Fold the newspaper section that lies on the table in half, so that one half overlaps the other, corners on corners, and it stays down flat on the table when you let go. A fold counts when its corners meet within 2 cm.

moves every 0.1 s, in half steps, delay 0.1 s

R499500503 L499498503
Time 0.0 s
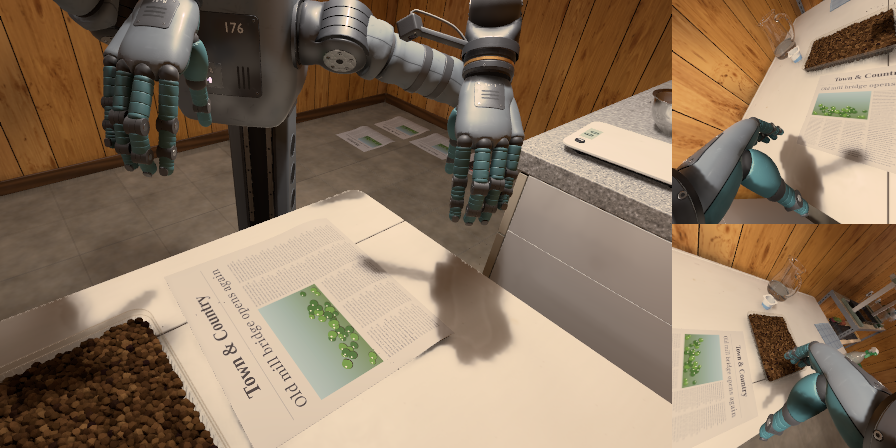C536 R459551354500600500488500401096t515488623i521606624m504606625r487607622l472604602e395499387 L540569365500600500512500599096t515512623i521394624m504394625r487393622l472396602e566561437

Lt507496501i500497499m500499500
Lt537474501i501491496m500491499r500496499
R497498502 Lt558443487i503475486m500478495r499487495l497496497
L497500502t550418467i505470479m500461483r497472485l494491493
Lt510413453i505473478m500465479r496470480l490484486
Lt485439464i503484485r496479484l491484485
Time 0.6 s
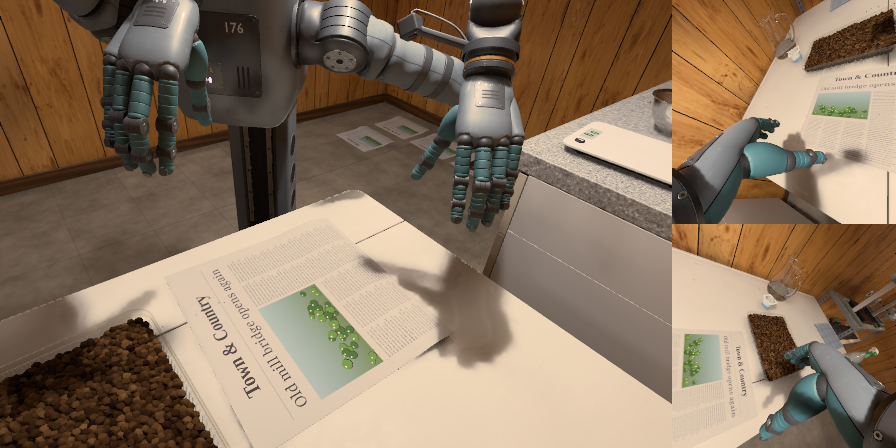C536 R459551354500600501488501401096t515488623i521606624m504606625r487607622l472604602e395499387 L540569365500600500512500599064t580444603i525369609m504361615r486372612l468392600e566561437

L499498503t480469481m501491491r498490490l494489489
Lt490490494r499495495l497495494
Lt492496499l498497496
R499496503 L498494501i500499498l499497496
R499482503e502484499 L498482501t496498500l499498497e500482500
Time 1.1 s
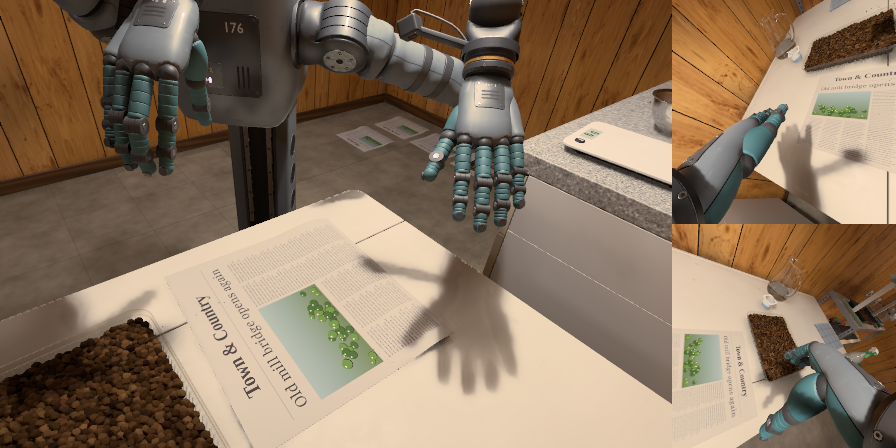C536 R459551354500600500488500401096t515488623i521606624m504606625r487607622l472604602e395499387 L540569365500600500512500599031t558398576i527357598m505346602r483355597l460379587e566561437

R498466501e502466499 L499464503t499499499l500498497e500464500
R497452502e502456499 L498452504i500500499l500499499e501456497
R498448504e501456502 L498448504i500500499l500498498e501452495
R498452504e503458501 L498452501e502454496
R499458503e502460499 L498458501i500499499l500498498e502458499
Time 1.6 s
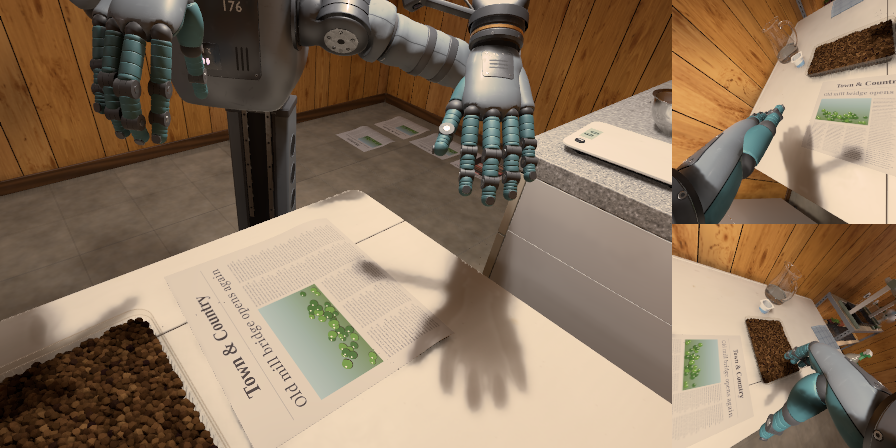C536 R459539354500600500488500401096t515488623i521606624m504606625r487607622l472604602e395488388 L540558366500600500512500599028t555396575i526361602m505346602r482355597l460377586e566549436

R498462501e503462498 L498460501i500496495e500460500
R497462502e501462497 L498462504e500462500
R498466504e501464497 L498466504e498462504
R498476504e501470495 L499476503e498470508
Re502486496
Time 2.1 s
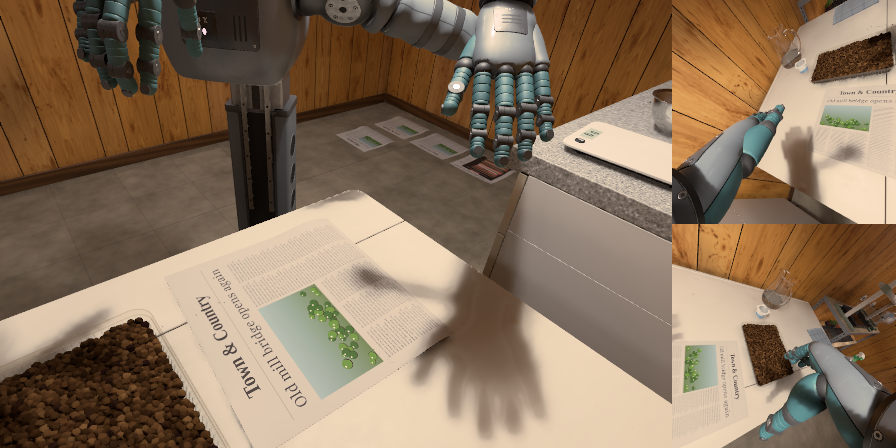C536 R459529354500600500488500401096t515488623i521606624m504606625r487607622l472604602e395478387 L540548365500600500512500599028t555396575i526360601m505346602r482355597l460376585e566539437

hold
L497498502
hold
hold
R485518497495496496500t500504501i500496501m500496500r500496500l500497502 L501510502500504500500
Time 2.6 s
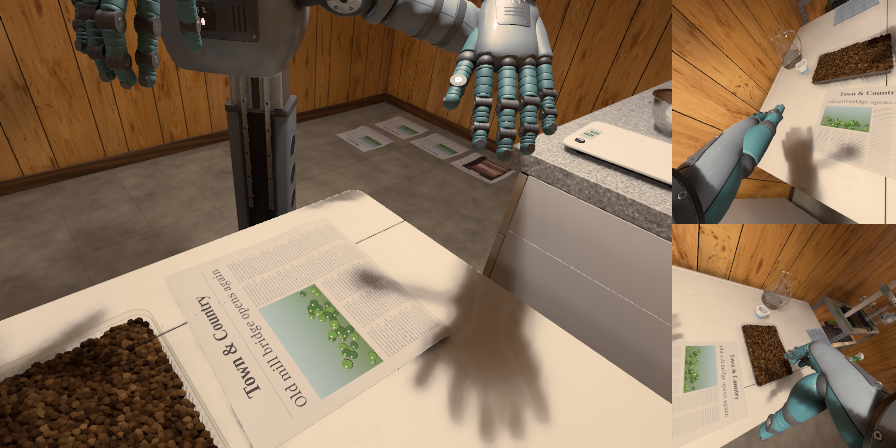C536 R459529354500600501488501401096t515488623i521606624m504606625r487607622l472604602e395478387 L540547365500600500512500599028t555396575i526360601m505346602r482355597l460376585e566539437

R469540490489490490500t500510501i500490501m500490500r500490500l500493504 L503522501499510498500
R454562485485484486500t500510501i500488501m500488500r500488500l500491504 L503534498499516498500
R443574482483480482500t500512500i500488500m500488500r500488500l501491504 L505544497499520498500
R439582483480480482500t500512500i500489500m500488500r500488500l501492503 L507548496500520500500
R441582486480478482500t500512500i500489500m500488500r500488500l500491502 L508548498500520500500
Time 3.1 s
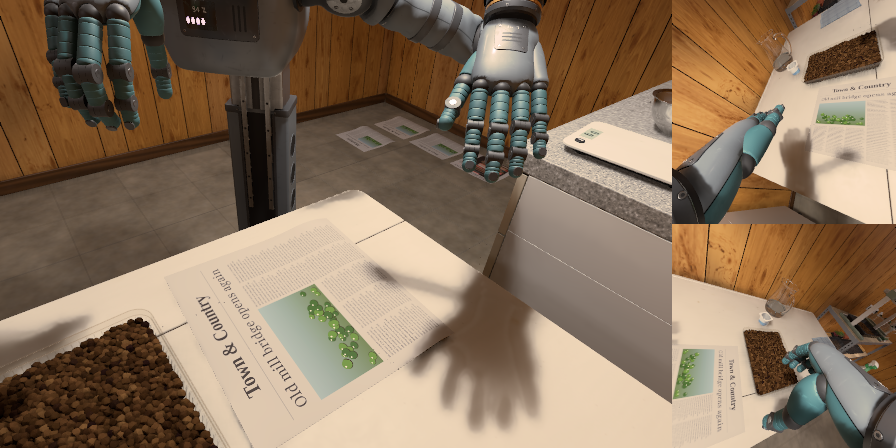C536 R449544349512599489500489401074t515502624i521590626m504592625r488592622l472594607e373492389 L542556364501600500525500597028t555396575i526360601m505346602r483355597l460376585e563544441

R448578491479478480500t500513500i500489500m500488500r500488500l500487501 L508548498497520499500i501497496
R458572495480480482500t500512500i500489500m500488500r500488500l500487500 L506544499497518499500
R475554501483484487500t500510500i500489500m500488500r500489500l500488500 L504534500499514498500
R490536506488488491500t500508500i500494500m500495500r500495500l500494500 L503522501500510500500
R498526508490492492500t500502500i500496500m500496500r500496500l500497500 L503516501500508500500i500497496
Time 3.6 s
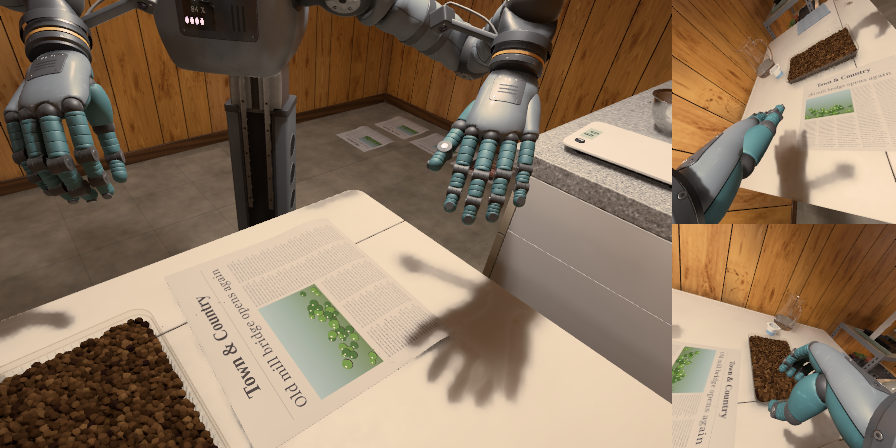C536 R439562347529593478514473405041t515518624i521574626m504574625r488575622l472576609e357510398 L544567363501600499539500592028t555396575i527360601m505346602r483355597l460376585e561547444

R504526511492492491500t500503500l500499500e486546515 L503516501499508498500e499500498
R504526511493492492500t500503499i500496499m500497499e485576525 L502516499499508498500e501496502
R504520511491492493500t500502500i500499500m500499500e488598535 L502514499500506500500
R504516511494494494500e495598538 L501510502500504500500
R504514514495496496500e504596542 L499510503500504500500
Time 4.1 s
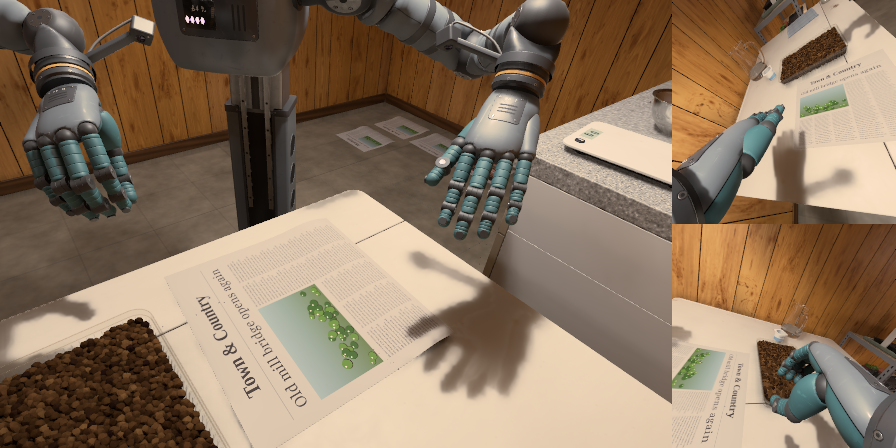C536 R441568349538589473519464409031t515524624i521569625m504570625r488571622l472573609e353527405 L545572363501600499546500589028t555396575i526360601m505346602r482355597l460376585e561547445

R505514513495496496500e512594544 L501510502500504500500
R505516513495496496500e517588545 L500508500499504498500
R504516511495496496500e522578545 L500508500499504498500
R505514513497496495500e525568546 L500508500500504500500
R505514513497496495500e525558543 L501508502500504500500
